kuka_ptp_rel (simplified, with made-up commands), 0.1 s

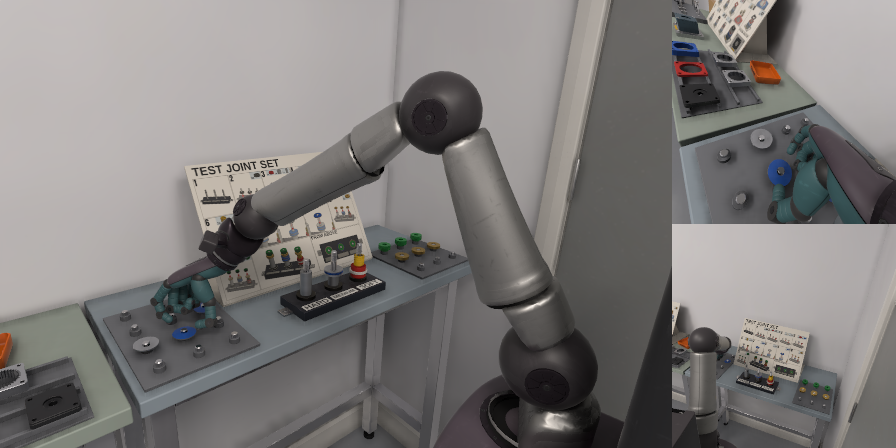R joints -16 29 -4 93 47 31 -43, 589 213 10, -11 24 -96, 90 43 0, 29, tips 16 16 108, 16 77 108, 6 43 74, -10 40 66, -21 39 59. Torso joints 487. Base. Camera -28 547 428, 61 -73 -32, -76 -64 3

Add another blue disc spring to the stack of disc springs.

PTP_REL {A1 0.38, A2 0.48, A3 0.45, A4 0.14, A5 0.52, A6 -0.52, A7 -0.77}
GRIP(25.6)
SET_thumb({thumb_x 0.0, thumb_y 4.4, thumb_z -1.2})
SET_index({index_x 0.2, index_y -3.7, index_z -1.2})
SET_middle({middle_x 0.0, middle_y -1.0, middle_z -2.6})
SET_ring({ring_x 0.0, ring_y 0.0, ring_z -2.4})
SET_little({little_x -0.1, little_y -0.8, little_z -1.4})
